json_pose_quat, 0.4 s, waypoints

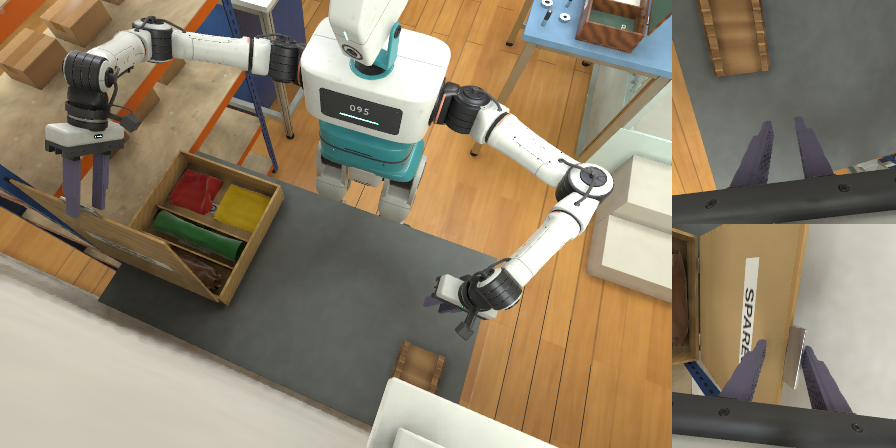R 602 -419 1287, 71 -3 -71, 71 -3 71, 48. L 474 319 1013, -1 -26 -97, 0 -97 26, 30. Base. Camera 752 183 1983, -37 -16 -91, -35 94 -2
{"right": {"position": [0.602, -0.419, 1.287], "rotation": [0.276, 0.665, 0.641, 0.266], "gripper": 0.048}, "left": {"position": [0.474, 0.319, 1.013], "rotation": [0.129, 0.992, -0.002, -0.006], "gripper": 0.030}, "base": [0.000, 0.000, 0.000]}

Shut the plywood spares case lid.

{"right": {"position": [0.584, -0.418, 1.286], "rotation": [0.278, 0.665, 0.641, 0.266]}, "left": {"position": [0.474, 0.318, 1.012], "rotation": [0.126, 0.992, -0.003, -0.005]}}
